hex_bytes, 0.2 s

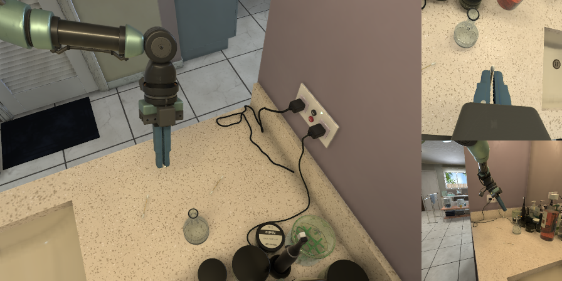R -112 562 318, -6 86 -51, -89 -27 -36, 4. Camera 762, -1 83 55, 100 1 0

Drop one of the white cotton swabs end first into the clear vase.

8E77FB7FC7B3927943FF3
